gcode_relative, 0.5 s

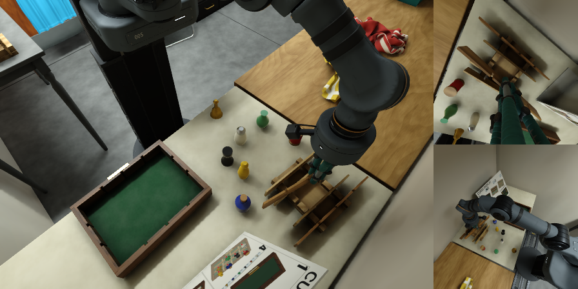R 702 134 104, 3 0 -100, 99 -12 3, 10. Base. Camera 780 -207 672, -45 30 -84, 59 80 -3

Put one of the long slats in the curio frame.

G91 G1 X-66.2 Y-91.5 Z8.6 A0.5 B0.2 C-38.0 S0.3
